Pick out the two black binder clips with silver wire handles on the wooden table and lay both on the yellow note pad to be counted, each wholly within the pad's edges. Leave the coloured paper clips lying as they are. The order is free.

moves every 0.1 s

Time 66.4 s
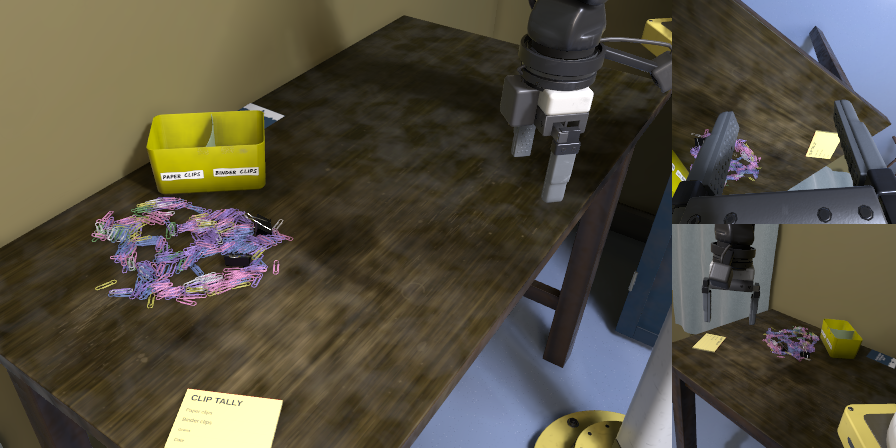C538 R550595389500600500515500401068

R500500500500500500478
R494503504
R485508511
R474514520500500502500
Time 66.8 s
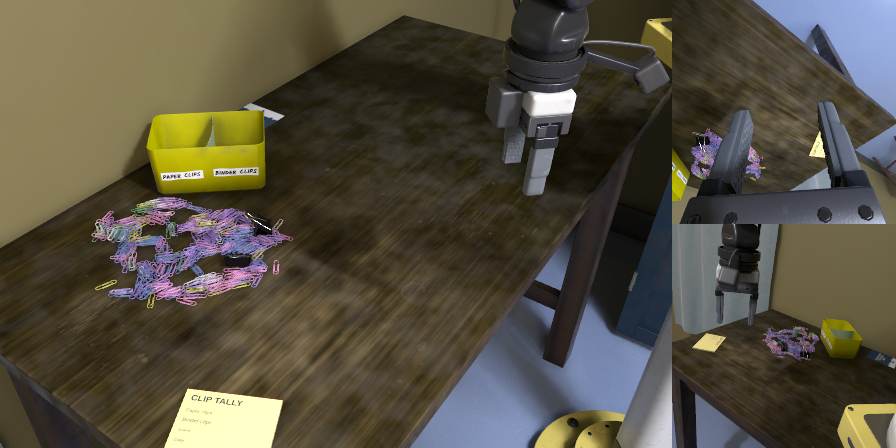C538 R548597391500600500515500401046

R464518527499501505500
R458521531499501507500
R456522533499501508500
R456523533499501508500
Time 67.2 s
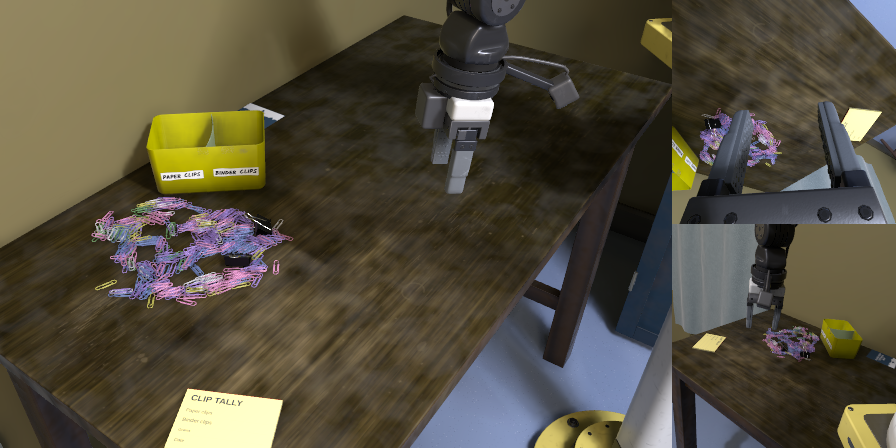C538 R529606405490600498514500401046

R455522534499501509500
R455522533499500509500
R456522533499500509500
R456523533499501509500
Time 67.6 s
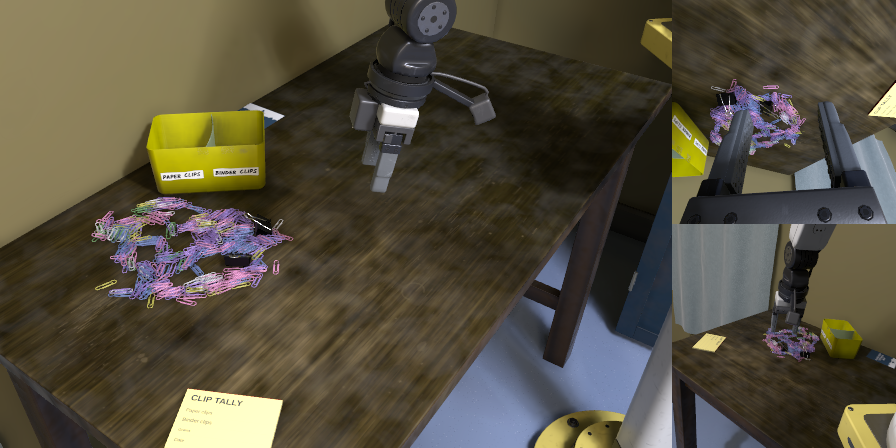C538 R511616419478598497513500401046

R455523533499501509500
R456523533499501508500
R457524533499501508500
R458528531499501508500
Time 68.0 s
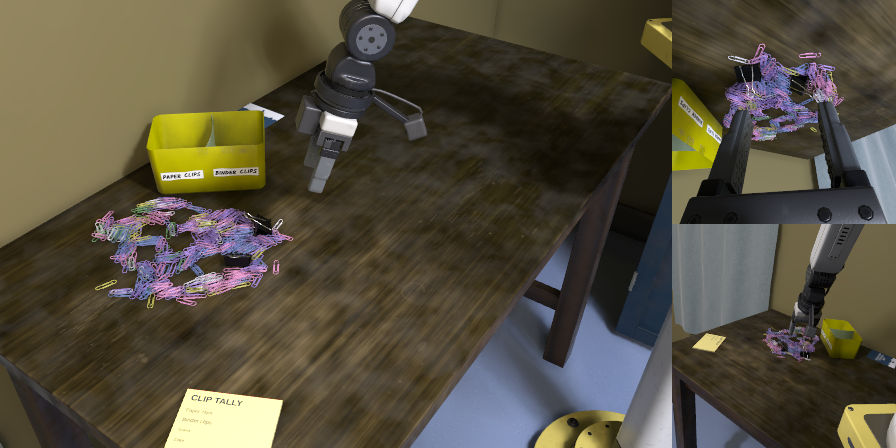C538 R495624431468595496512500401046

R460532530499501508500
R467536525499501506500
R476538518500501504500
R486530510500500502500
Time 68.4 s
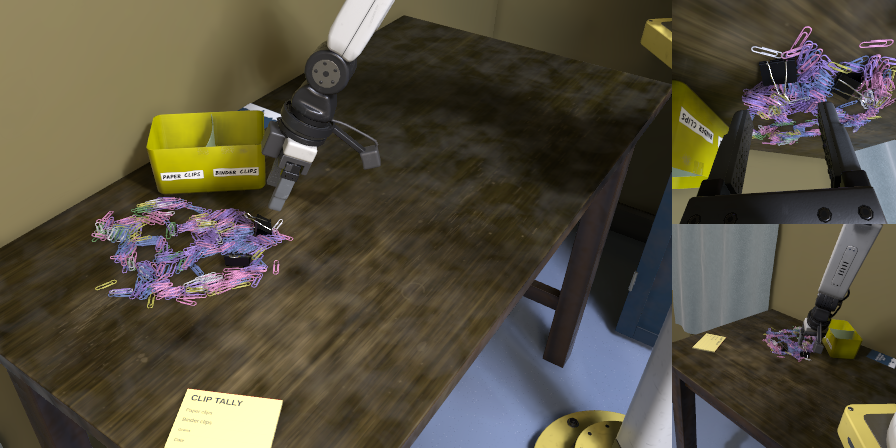C538 R481641442460592496511500401046

R494514505
hold
hold
R501500499
R500502499
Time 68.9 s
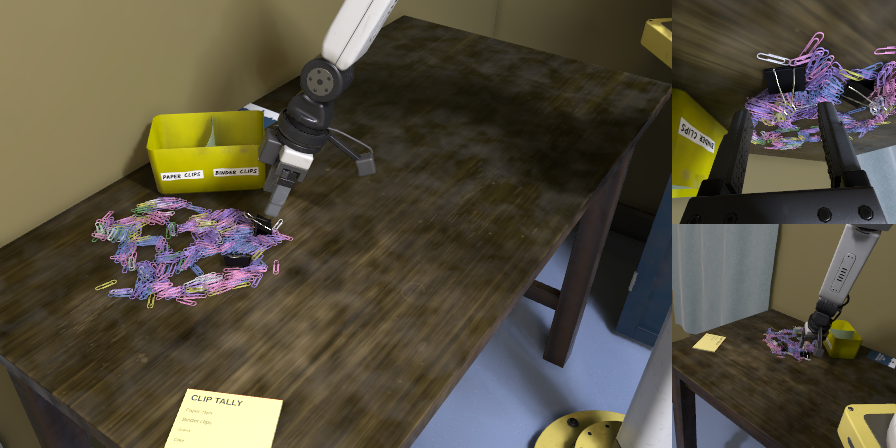C538 R480642443460591495511500401046

R496509498
R493516498
R492518498
R493516498
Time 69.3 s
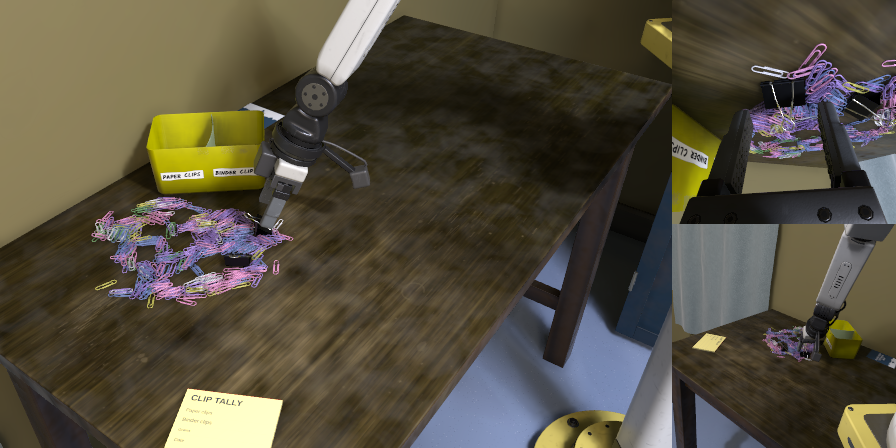C538 R477648443460591495511500401046

R495512499
R497508500
R498503500
hold
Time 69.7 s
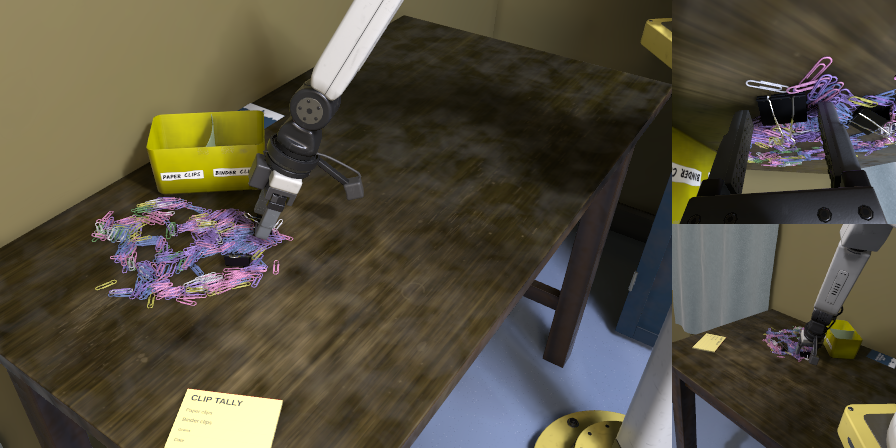C538 R476651442460591495511500401046

hold
R500500500500500500478
hold
hold
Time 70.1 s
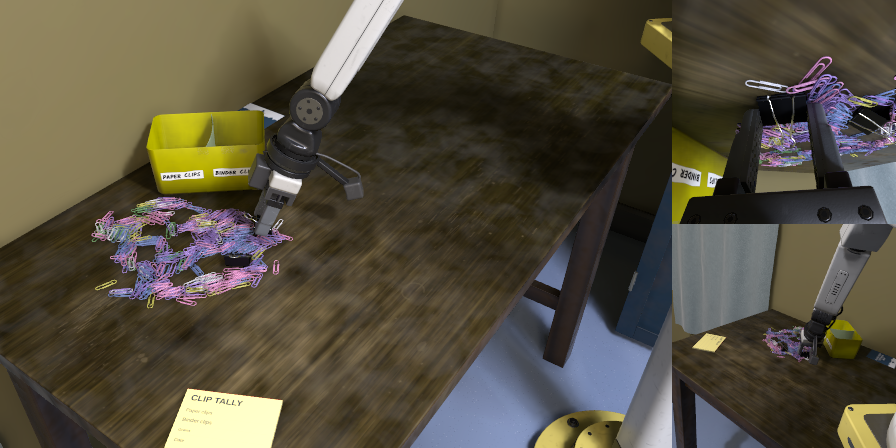C538 R476651442460591495511500401031

hold
hold
hold
R499499499501500493490
R500497500502500485500
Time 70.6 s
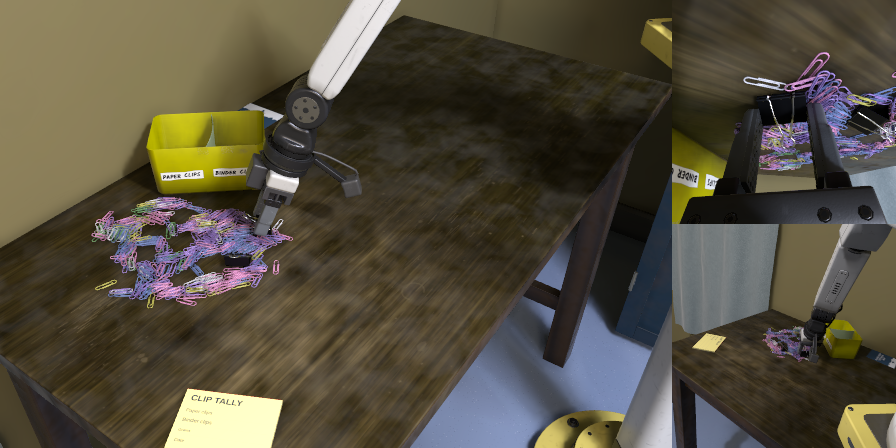C538 R475651442466594496511500401031

R503496501503501483500
R506497502502501486500
R509498501501500491500
R511499501500500494500
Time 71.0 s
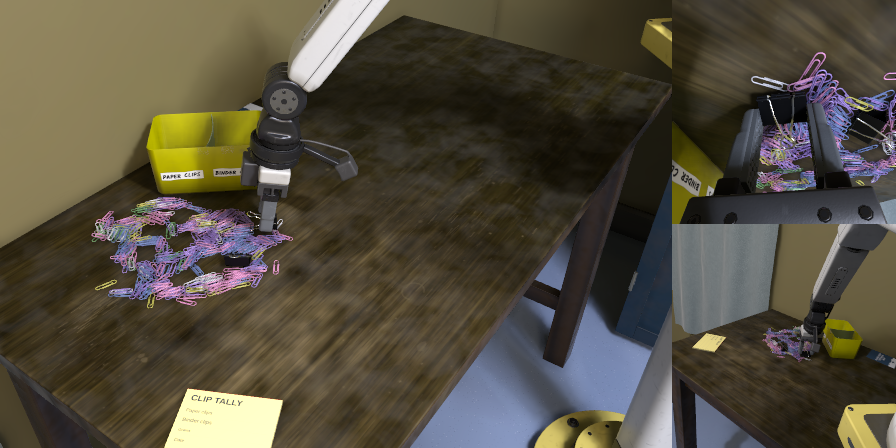C538 R478650442482598498510500401031

R512498501
R511497502
R509494502500500501500
R508491501500500503500
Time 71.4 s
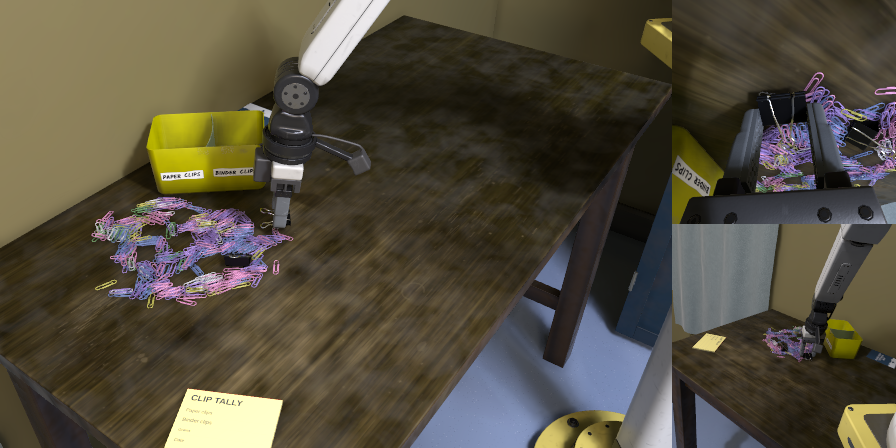C538 R483648443483599498510500401031

R506485500499500508500
R504482500499500511500
R502487501499500508500
R501495500
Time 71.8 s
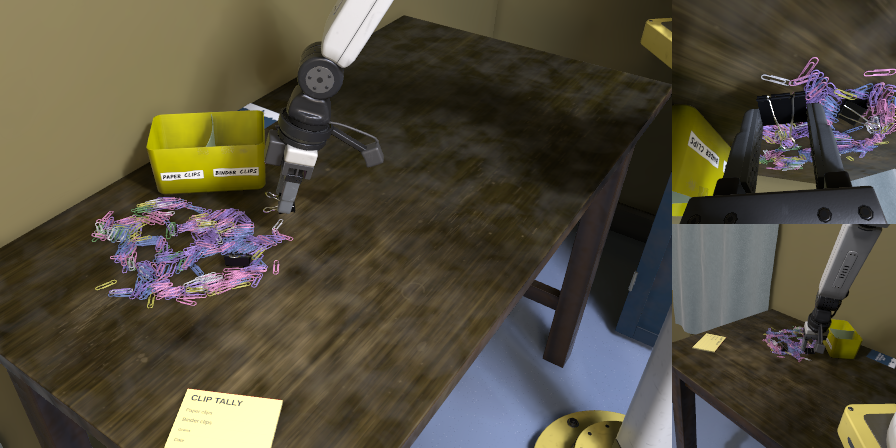C538 R484642443472596497510500401031

hold
hold
R497498484500499501500
R494497467500497501500
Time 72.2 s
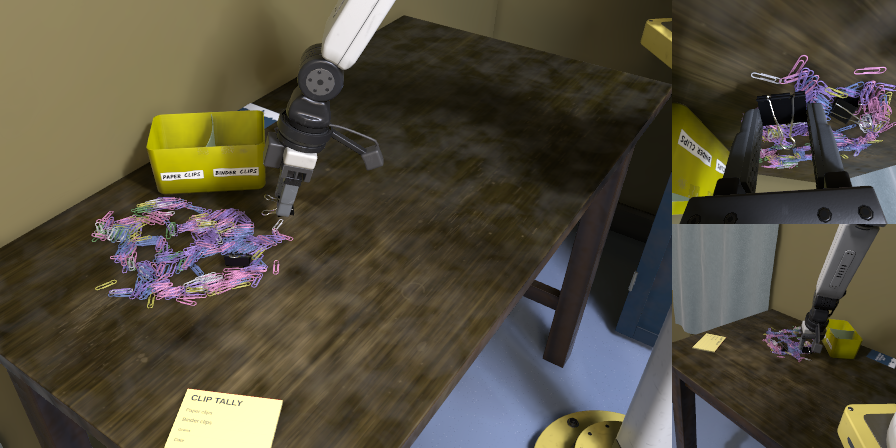C538 R484642439471596497511500401031

R492496454500493502500
R492495450499491502500
R491496447499489502500
R491497447499489502500
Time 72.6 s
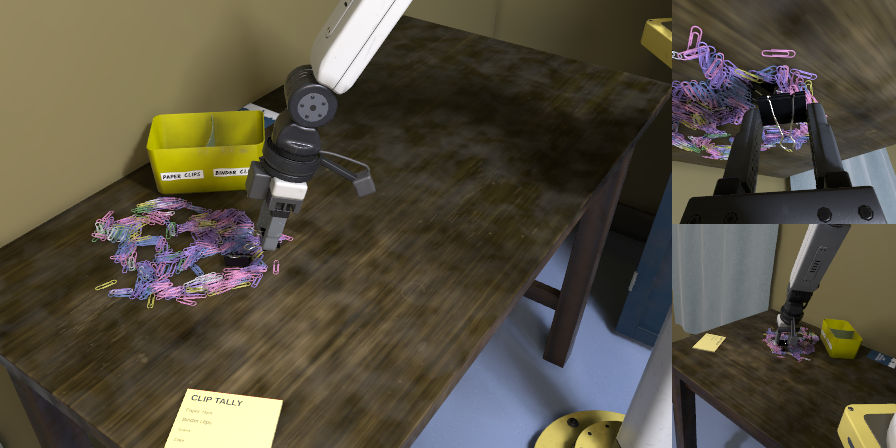C538 R480640418470595492524500403031

R491497447498488503500
R491497447498488503500
R492499447499489503500
R491500447499489503500
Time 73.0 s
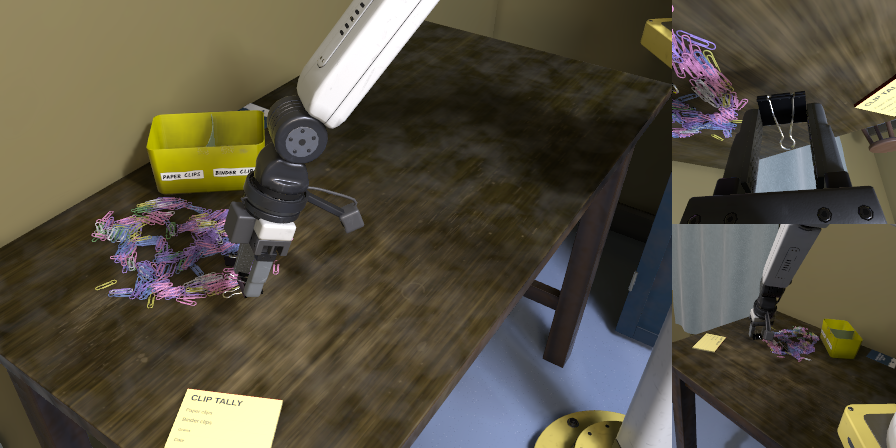C538 R476639399468594486538499408031

R491501447499489503500
R491502447498488503500
R492503447499488502500
R492503449499490502500
